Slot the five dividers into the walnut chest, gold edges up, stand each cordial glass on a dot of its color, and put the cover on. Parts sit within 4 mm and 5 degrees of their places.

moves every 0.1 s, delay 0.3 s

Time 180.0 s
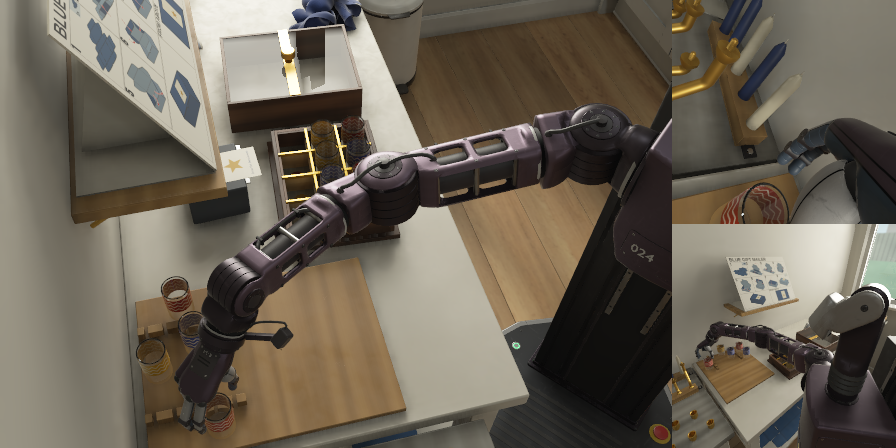C552 R457754366501600500442500419062t513502604i520577605m506577606r492534556l482533550e521707428

hold
hold
R503498502
R503498503
hold
hold
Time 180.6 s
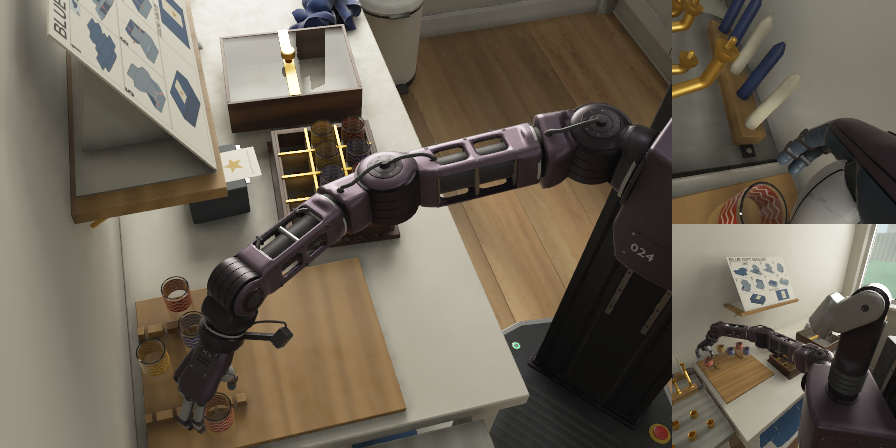C552 R457754366500600500442500419062t513502604i520577605m506577606r492534556l482533550e521707429

hold
R500505500t500510500i500491500m500491500
R500512501t500512500i500488500m500488500
R500517501t500512500i500489500m500488500
R501517500t500503500i500499500m500498500
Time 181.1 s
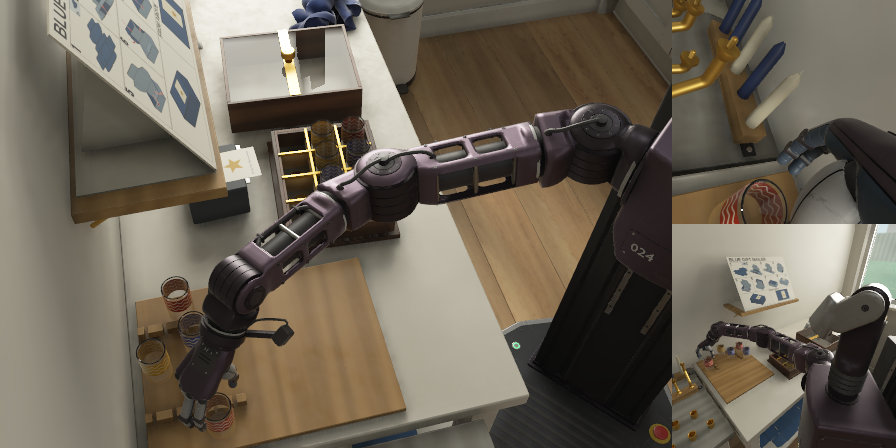C552 R458754366500600500442500419062t513502604i520577605m506577606r492534556l482533550e521708429

R502511500t500506499i499499500m500498499r500500498l500500499
Rt500512498i499496499m500495498l500500498
Rt501513498r500500497l501500498
R501497500t501515498i500493499m499491498l501501498
R501484500i500493499m499490498r500500498l501501498
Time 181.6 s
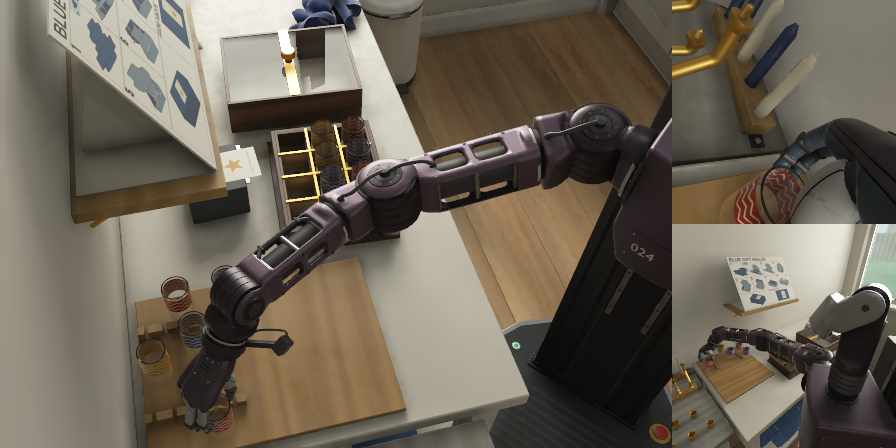C552 R457761367500600500442500419040t513513604i520566606m506566605r492534555l482533549e521711428

R501469500r500500498l500500498
R502459501r500500498l500500498
R504456504m500491498r500500498l500500498e496477510
R509463517
R515473532t500515497r500500498l500500498
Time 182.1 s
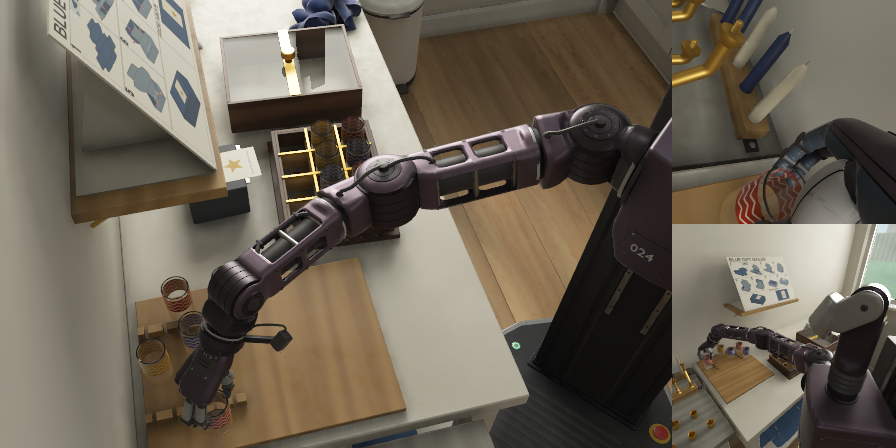C552 R457753367500600500442500419037t513515605i520564605m505565605r492534551l482533546e520706429

R520486544
R523495548
R524499550r500501499l500501499
R524500550
R524500550
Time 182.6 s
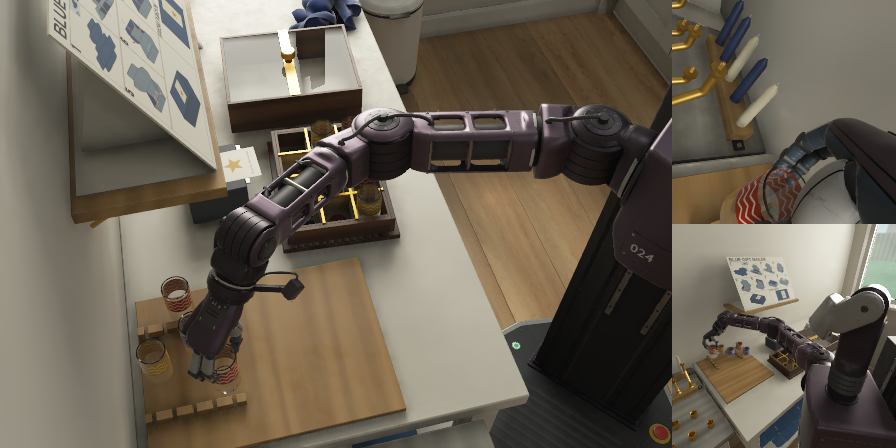C552 R463739381499600500442500419037t513515605i520564605m505565605r492534549l482534543e520701454

R523500550
R523500551r499501499l500501500
R523500551
R523499550
R523499550e534494541
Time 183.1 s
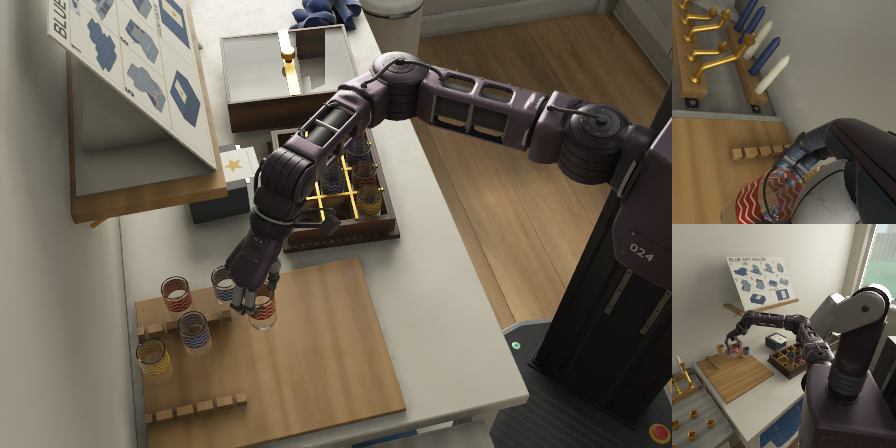C552 R475740408499600500442499419037t513515605i520564605m505565605r492535548l482535543e530699482

R523500550e536497537
R523500550
R523500550
R523500550
R522500550
